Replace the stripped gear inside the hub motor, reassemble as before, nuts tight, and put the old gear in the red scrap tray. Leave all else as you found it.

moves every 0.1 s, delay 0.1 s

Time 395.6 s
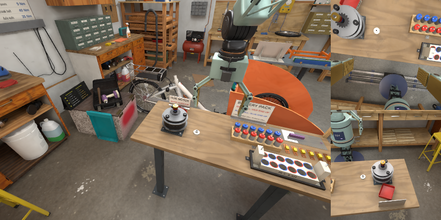C537 R562600381500600500593500463176e558452281

hold
B500503499
B500512496
B500524492
B500536487
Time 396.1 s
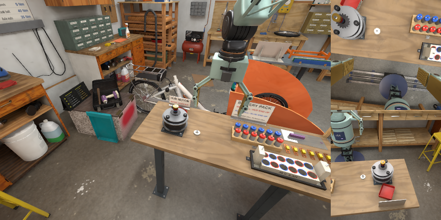C537 R561600381500600500593500463176e559452281

B499546484
B498554481
B498559480
B497561479
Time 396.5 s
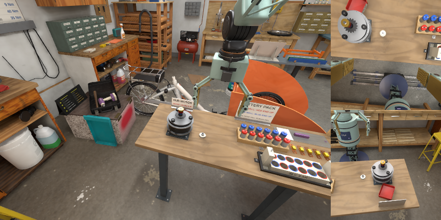C537 R562600381499600500593501463176e561452280

B496561479
B496558480
B495552481
B494544484
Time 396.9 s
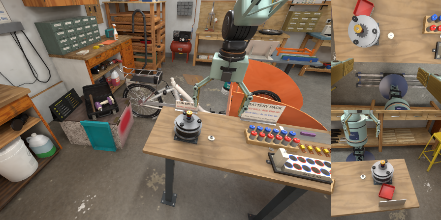C537 R562600381500600500593500463176e558452281

B495535487
B497524492
B499512496
hold
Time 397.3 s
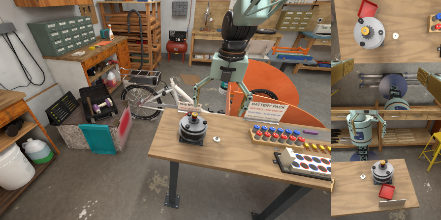C537 R562600381500600500593500463176e559452281

hold
hold
hold
R499501501500503500460
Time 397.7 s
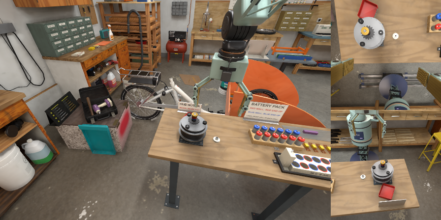C537 R562600381500600500593500463176e558452281

R497504507500517500460
R494508515500531500460
R490512524500538500460
R487514530500538500460
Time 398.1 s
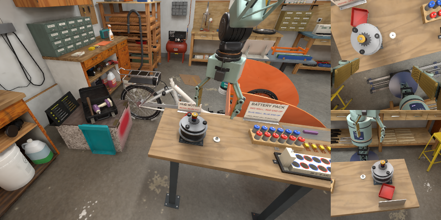C537 R560602385500600500577500436145e557454284

R485516535500538500460
R485517537501537500460
R484518538502538500460
R484519537502538500460
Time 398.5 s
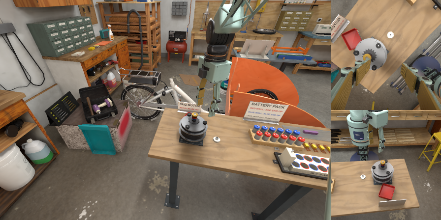C537 R553609400501600498530498405087e555461299

R485521534502538501472
R487521529502539501500
R491519521502539500500
R495516513502539500500
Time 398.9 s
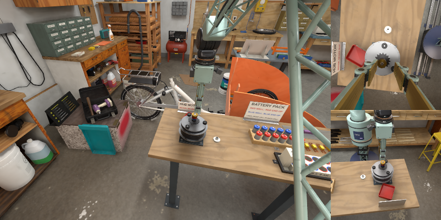C537 R547618414500600498472498404052e552471313

R498511505502528500500
hold
R500500500502502500500
hold
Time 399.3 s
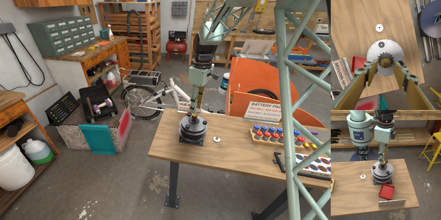C537 R546622416500600499442499418052e551474317

hold
hold
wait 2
R501499499
hold
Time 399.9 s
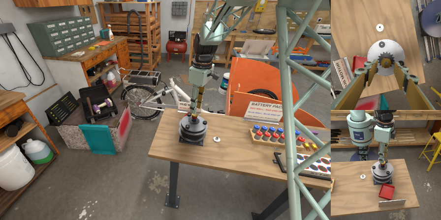C537 R547622416500600500442500418052e551473317

R500500500
hold
hold
R500510500
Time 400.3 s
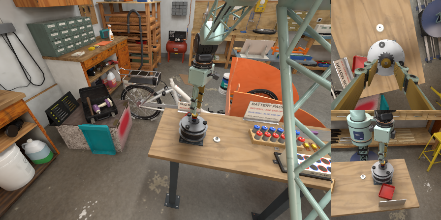C537 R547622416500600500442500418052e551473316

R500521500
R500525500
R500520500
R499512500
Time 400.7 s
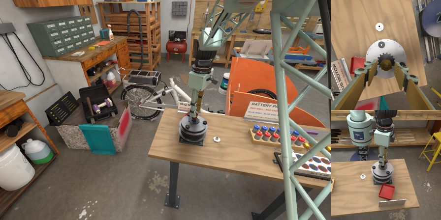C537 R547629416500600500442500418052e551476320

R500506500
R500501499
R500500500500499501460
R500500500500499501460
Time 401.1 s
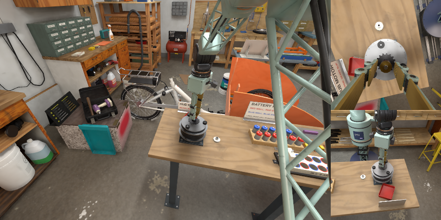C537 R547632416500600500442500418052e551477321

R500500500500500500460
R500500500500501500460
R500500500500500500467
hold
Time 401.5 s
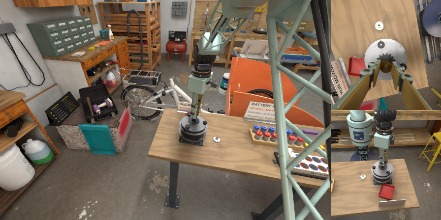C537 R547632416500600500443500418032e551477321

hold
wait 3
R500500500500483500500
R500500500500466500500
R500500500500459500500
